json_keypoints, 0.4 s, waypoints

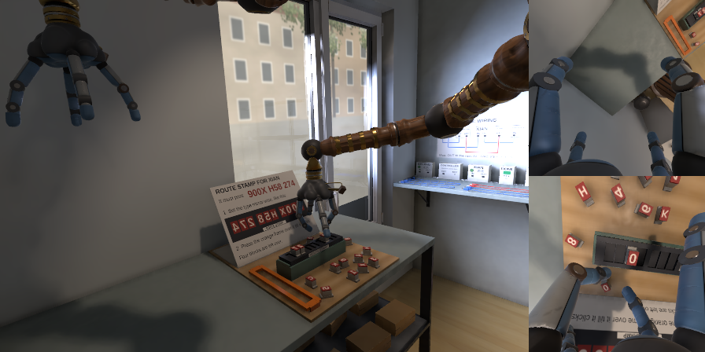R 696 -325 101, -6 5 -100, 59 81 0, 36, tips 0 -28 179, 143 0 160, 0 28 179, -146 0 158. L 764 340 534, 0 0 -100, 0 -100 0, 195, tips 0 110 179, 110 0 179, 0 -110 179, -110 0 179. Base. Camera 43 412 483, 78 -60 -18, -62 -78 -8
{"right": {"points": [704.2, -330.6, 221.0, 680.1, -347.7, 101.4, 712.9, -302.7, 101.3], "thumb": [0.0, -27.6, 178.8], "index": [143.4, -0.1, 159.9], "middle": [-0.3, 27.7, 178.6], "ring": [-145.9, 0.0, 157.6]}, "left": {"points": [764.0, 340.1, 654.1, 763.7, 232.6, 533.9, 763.8, 448.0, 534.3], "thumb": [0.0, 109.7, 178.9], "index": [109.8, 0.0, 178.8], "middle": [0.0, -109.8, 178.8], "ring": [-109.8, 0.0, 178.8]}, "base": [0.0, 0.0, 0.000]}

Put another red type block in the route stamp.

{"right": {"points": [754.9, -357.8, 189.8, 722.0, -354.8, 71.2, 772.7, -331.3, 70.8], "thumb": [0.0, -27.7, 178.8], "index": [147.0, -0.1, 156.5], "middle": [-0.3, 27.9, 178.6], "ring": [-146.1, 0.0, 158.0]}, "left": {"points": [763.5, 339.9, 654.2, 763.1, 232.3, 534.1, 763.1, 447.7, 534.3]}}
